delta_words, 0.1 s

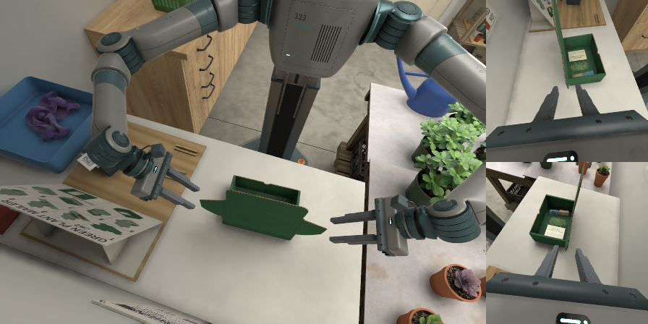R -111 658 286, 61 79 -9, -15 0 -99, 44. L 295 662 197, -60 79 14, 23 0 97, 43. Base. Camera 875, 5 85 53, 100 -5 0

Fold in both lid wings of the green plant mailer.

R right 20 down 26 near 2 tipaway 0 close 7 L left 19 down 25 away 6 tipaway 0 close 7 B500500500
